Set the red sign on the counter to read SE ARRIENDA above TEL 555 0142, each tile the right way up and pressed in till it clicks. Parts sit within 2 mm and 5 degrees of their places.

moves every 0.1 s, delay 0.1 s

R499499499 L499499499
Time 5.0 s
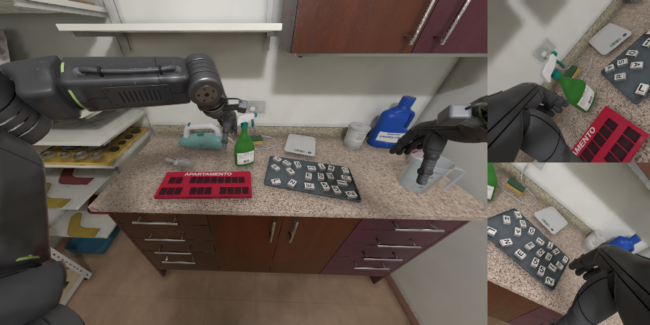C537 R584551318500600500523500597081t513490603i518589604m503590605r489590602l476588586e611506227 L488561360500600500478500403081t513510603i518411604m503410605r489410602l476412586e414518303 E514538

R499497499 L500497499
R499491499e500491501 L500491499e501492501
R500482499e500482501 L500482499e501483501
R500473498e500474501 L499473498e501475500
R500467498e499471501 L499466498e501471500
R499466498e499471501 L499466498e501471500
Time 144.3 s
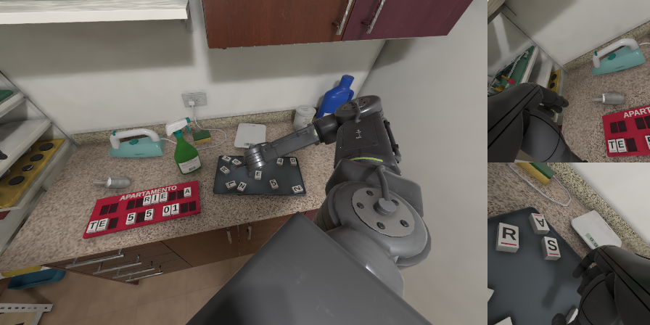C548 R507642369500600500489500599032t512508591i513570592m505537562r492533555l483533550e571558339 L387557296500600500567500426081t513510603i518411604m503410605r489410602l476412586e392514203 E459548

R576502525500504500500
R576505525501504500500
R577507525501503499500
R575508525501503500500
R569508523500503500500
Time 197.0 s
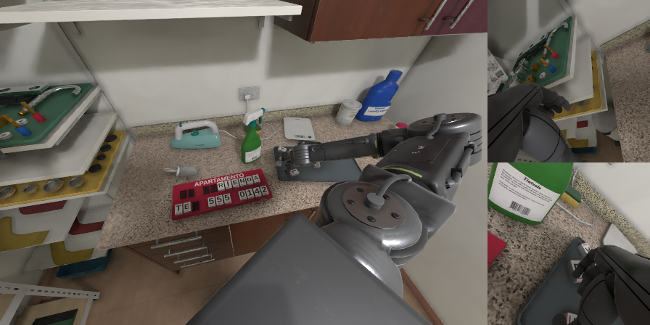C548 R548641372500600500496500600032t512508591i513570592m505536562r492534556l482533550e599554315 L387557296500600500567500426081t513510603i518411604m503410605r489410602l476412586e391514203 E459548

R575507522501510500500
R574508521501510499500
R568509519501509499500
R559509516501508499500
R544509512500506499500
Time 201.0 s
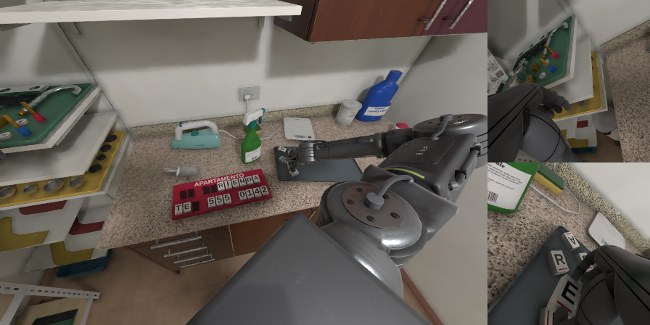C548 R550642374501600501504499600023t513515591i514563591m505538553r492535548l482535543e599554315 L387557296500600500567500426081t513510603i518411604m503410605r489410602l476412586e391514203 E459548

R423499476500494501500
R423499476499494500500
R423499476499494500500e447512543
R423499476500493500500
R423499477500493501500
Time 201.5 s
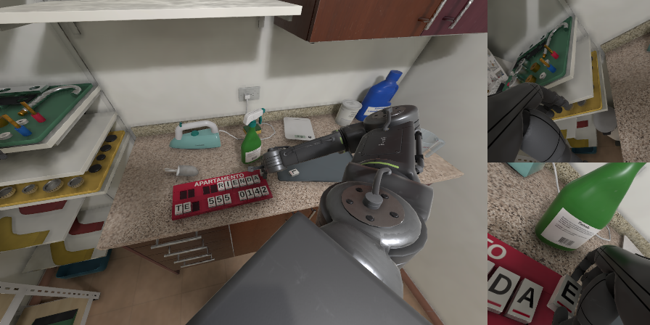C548 R514642363500600500495500600023t513515591i514563591m505538553r491535547l482535543e578560335 L387557296500600500567500426081t513510603i518411604m503410605r489410602l476412586e392514203 E459548

R423499477500493501500
R424499476500494500500e429512527
R424499476500494500500e426512521
R423499476500494500500e421506516
R423500476500494501500e416494511
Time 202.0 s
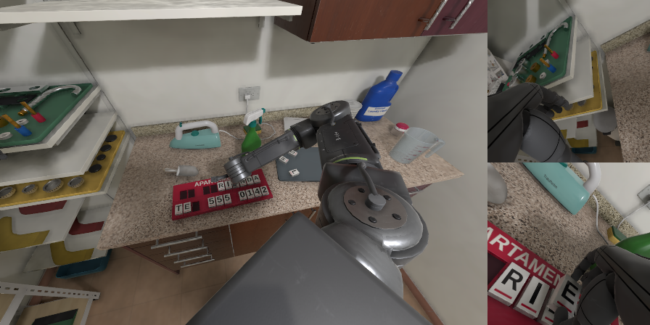C548 R485642354500600500486500599023t513515591i514563591m505538553r491535547l482535543e555564344 L387557296500600500567500426081t513510603i518411604m503410605r489410602l476412586e392514203 E459548

R423501476500494501500e411487504
R428502478500494501500e415487496
R435505480500494500500e429497490
R448506484e447505488
R463506488500497501500e462506489
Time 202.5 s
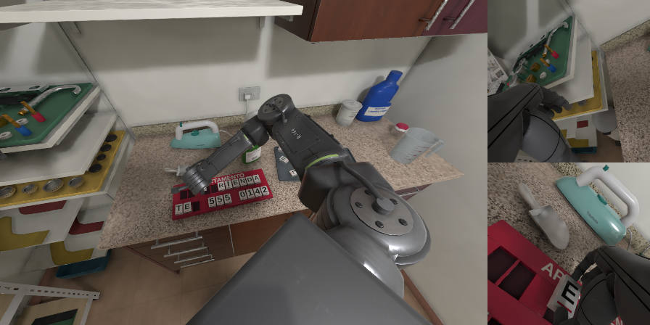C548 R454643345500600500478500598023t513515591i514563591m505538553r491535547l482535543e521561345 L388557296500600500567500426081t513510603i518411604m503410605r489410602l476412586e392514203 E459548

R478505492500498501500e479505493
hold
hold
hold
hold
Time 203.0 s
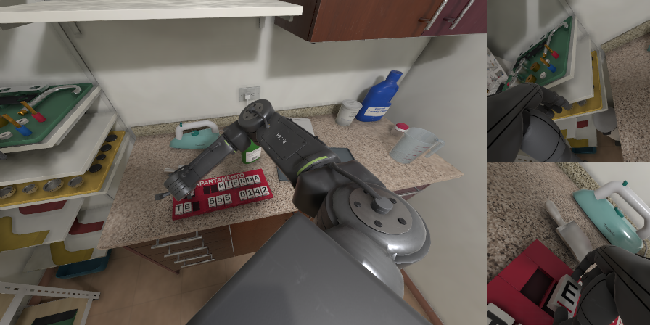C548 R444645341500600500475500597023t513515591i514563591m505538553r491535547l482535543e511563342 L388557296500600500567500426081t513510603i518411604m503410605r489410602l476412586e392514203 E459548

hold
hold
R502500500
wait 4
R501503500
R501507500
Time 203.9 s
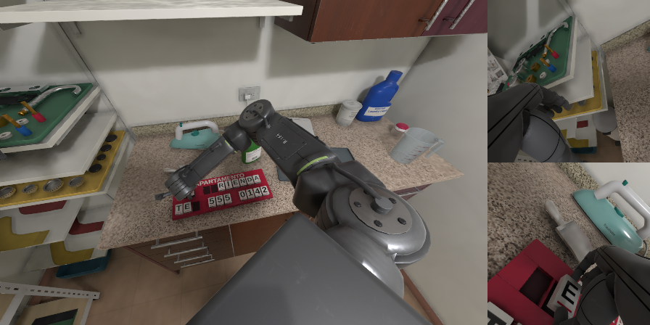C548 R444645341500600500475500597023t513515591i514563591m505538553r491535547l482535543e512563342 L388557296500600500567500426081t513510603i518411604m503410605r489410602l476412586e392514203 E459548

R501509500
R501508500
R501508500
R501508499
R501508499
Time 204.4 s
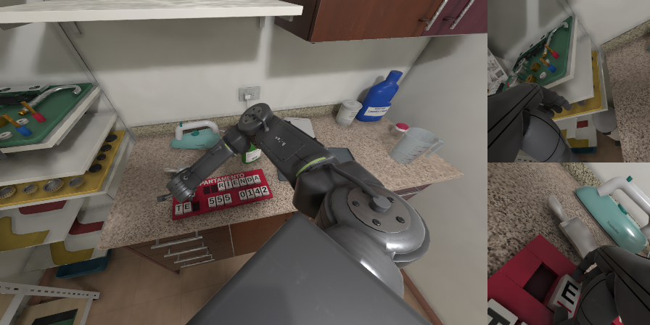C548 R444649342500600500475500597023t513515591i514563591m505538553r491535547l482535543e511565342 L388557296500600500567500426081t513510603i518411604m503410605r489410602l476412586e392514203 E459548

R501507499
hold
R501506500
hold
R501505500
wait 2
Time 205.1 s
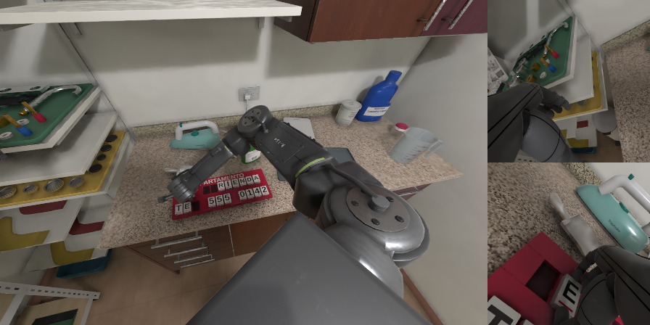C548 R444650342500600500475500597023t513515590i513563591m505538553r491535547l482535543e510567342 L387557296500600500567500426081t513510603i518411604m503410605r489410602l476412586e392514204 E459548

R501501500t501508499i501492498
R501498500t500500501i500499500
R501497500t500499500i500501500
Rt499498500i500502500
R501497499t499498500i500502500
R501496499t499497500i500503500
R501490499t500495501i499505500m500499503r500499503l500500502
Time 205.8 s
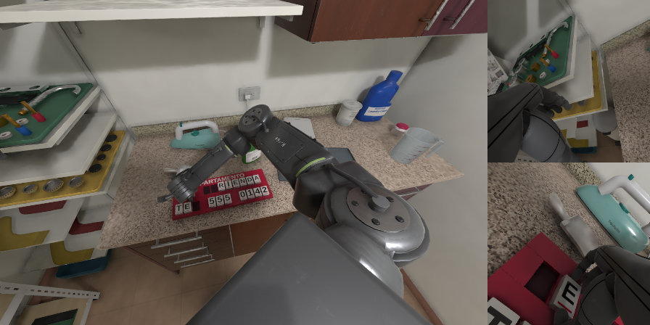C548 R444649342500600500475500597026t512513590i513565591m505538553r491535547l482535543e511566341 L388557296500600500567500426081t513510603i518411604m503410605r489410602l476412586e392514203 E459548

R503483499t500497501m500499506l500499502
R511479497m500499506r500498504l500498505e508484505
R522480493500498500500t501499500m500500505r500499505l500499503e519484508
R538485490500496500500m500500504r500500504e531486510
R552492488500494500500r500501503l501500501e544490511
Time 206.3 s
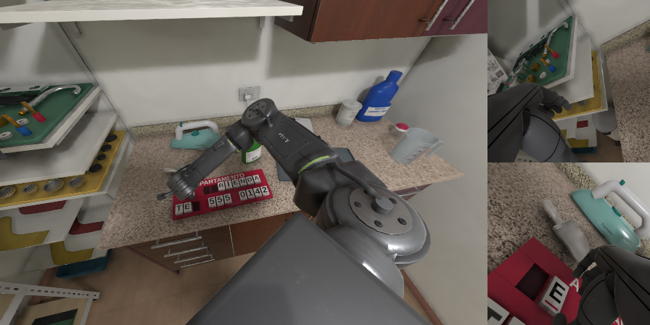C548 R447643341500600500474500597032t512509591i513570591m505536559r491533552l482533547e514562343 L388558296500600500567500426081t513510603i518411604m503410605r489410602l476412586e392514203 E459548

R562496489500492500500r500500502l501500501e552493509
R568500490500492499500r500500501l500500501e560494507
R569500493500491499500l500500501e566494503
R569500497500491499500l500500501
R566500501499491500500l500500501e580502488
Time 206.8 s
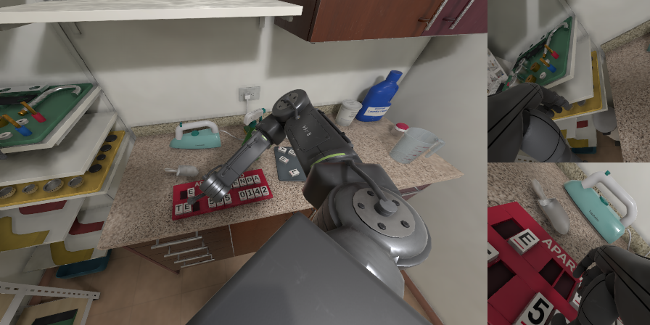C548 R471641337500600501464499593032t513508591i513570591m505536562r492534555l482533548e536558347 L388557296500600500567500426081t513510603i518411604m503410605r489410602l476412586e392514203 E459548

R564500505499491500500e590507478
R563500510500491500500l501500501e593508467
R562500515500491500500e586505458
R560499520501492500500
R558499524501492499500
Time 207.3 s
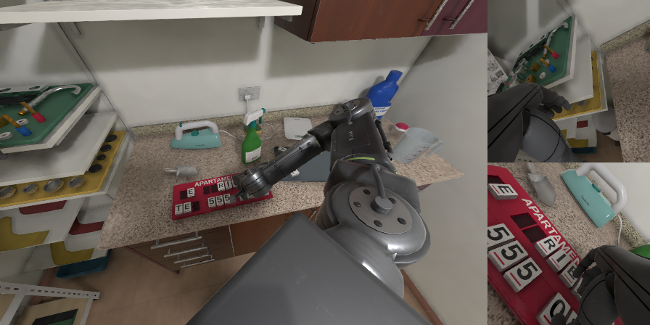C548 R497641340499600500452500588032t513508591i513570591m505536562r491534555l482533550e573560338 L387557296500600500567500426081t513510603i518411604m503410605r489410602l476412586e392514203 E459548

R556500528501492499500
R553500532500491500500
R551500537500491500500
R550500541500491500500
R548502546500491500500
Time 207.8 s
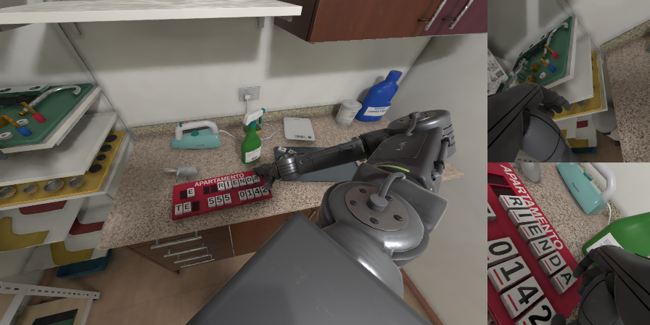C548 R521642353500600500441500581032t513508591i513570591m505536562r491534555l482533550e596556320 L387558296500600500567500426081t513510603i518411604m503410605r489410602l476412586e392514203 E459548

R546504549500491500500
R540505548501492500500
R534504545501493500500
R529505542501494500500
R527506542501494500500
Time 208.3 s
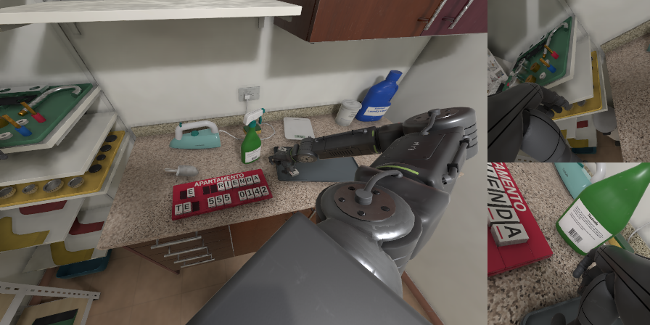C548 R539644373500600499432501573032t513508591i513570591m505536562r491534555l482533550e597552318 L387558296500600500567500426081t513510603i518411604m503410605r489410602l476412586e391514203 E459548

R526508543501495500500
R521508537501495500500
R514507528
R507505516
R503502506501499500500
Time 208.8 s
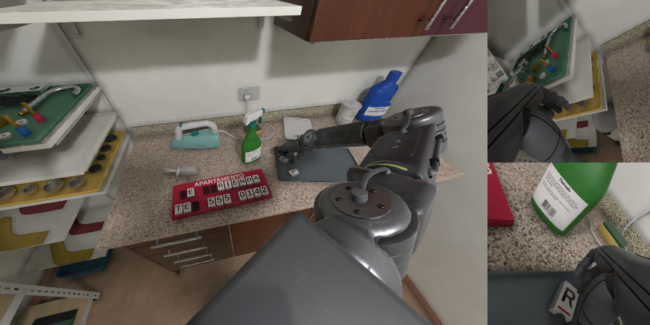C548 R548647390500600499427501568032t513508591i513570591m505536562r491534555l482533550e591556324 L387557296500600500567500426081t513510603i518411604m503410605r489410602l476412586e391514203 E459548

hold
hold
hold
hold
hold
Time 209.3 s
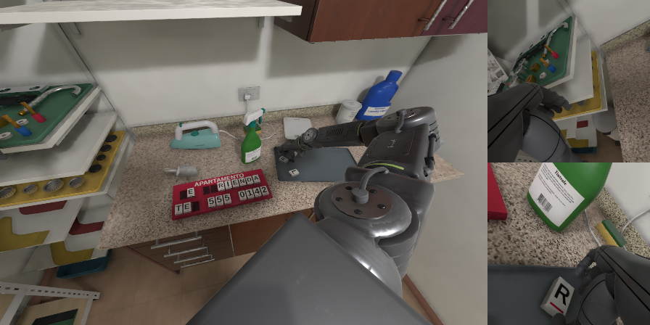C548 R549648392500600500426500567032t513508591i513570591m505536562r491534555l482533550e590557325 L387557296500600500567500426081t513510603i518411604m503410605r489410602l476412586e391514203 E459548

hold
R499499498
R498498498
hold
hold
hold
